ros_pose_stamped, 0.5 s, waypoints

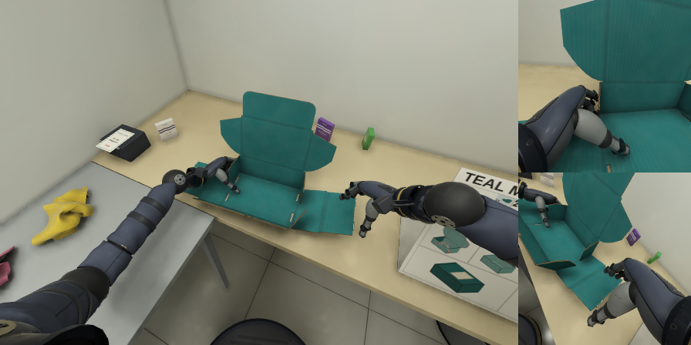R 431 -202 123, -5 19 -98, 97 25 0, 93, tips 15 -7 124, 21 100 126, 4 101 126, -13 102 121, -27 99 105. L 607 130 21, 12 -73 -68, -96 8 -26, 68, tips 29 13 122, 15 -97 126, 6 -43 75, -10 -40 66, -21 -39 60. Base. Head 6 49. Camera 125 8 604, 65 7 -75, 10 -99 0
right_pose: {position: {x: 0.4311, y: -0.2016, z: 0.1229}, orientation: {x: -0.611, y: -0.786, z: -0.059, w: 0.080}}
right_gripper: {position: 0.0925}
right_thumb: {thumb_x: 0.0146, thumb_y: -0.0072, thumb_z: 0.1245}
right_index: {index_x: 0.0213, index_y: 0.0999, index_z: 0.1261}
right_middle: {middle_x: 0.0040, middle_y: 0.1007, middle_z: 0.1255}
right_ring: {ring_x: -0.0127, ring_y: 0.1020, ring_z: 0.1214}
right_little: {little_x: -0.0275, little_y: 0.0990, little_z: 0.1051}
left_pose: {position: {x: 0.6073, y: 0.1299, z: 0.0205}, orientation: {x: 0.581, y: -0.708, z: 0.348, w: 0.201}}
left_gripper: {position: 0.0684}
left_thumb: {thumb_x: 0.0286, thumb_y: 0.0132, thumb_z: 0.1218}
left_index: {index_x: 0.0153, index_y: -0.0971, index_z: 0.1257}
left_middle: {middle_x: 0.0061, middle_y: -0.0433, middle_z: 0.0748}
left_ring: {ring_x: -0.0099, ring_y: -0.0397, ring_z: 0.0660}
left_little: {little_x: -0.0214, little_y: -0.0391, little_z: 0.0595}
base: {forward: 0.0000, left: 0.0000, turn_left: 0.000}
head: {pan: 0.105, tilt: 0.855}

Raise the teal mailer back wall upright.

right_pose: {position: {x: 0.3999, y: -0.2455, z: 0.0789}, orientation: {x: -0.721, y: -0.674, z: -0.143, w: 0.071}}
right_gripper: {position: 0.0922}
right_thumb: {thumb_x: 0.0147, thumb_y: -0.0073, thumb_z: 0.1247}
right_index: {index_x: 0.0213, index_y: 0.1013, index_z: 0.1260}
right_middle: {middle_x: 0.0040, middle_y: 0.1009, middle_z: 0.1255}
right_ring: {ring_x: -0.0126, ring_y: 0.1021, ring_z: 0.1214}
right_little: {little_x: -0.0279, little_y: 0.1008, little_z: 0.1039}
left_pose: {position: {x: 0.6050, y: 0.1260, z: 0.0080}, orientation: {x: 0.578, y: -0.712, z: 0.351, w: 0.188}}
left_gripper: {position: 0.0530}
left_thumb: {thumb_x: 0.0167, thumb_y: 0.0077, thumb_z: 0.1230}
left_index: {index_x: 0.0163, index_y: -0.0930, index_z: 0.1269}
left_middle: {middle_x: 0.0061, middle_y: -0.0432, middle_z: 0.0749}
left_ring: {ring_x: -0.0099, ring_y: -0.0397, ring_z: 0.0658}
left_little: {little_x: -0.0213, little_y: -0.0395, little_z: 0.0592}
head: {pan: 0.102, tilt: 0.853}
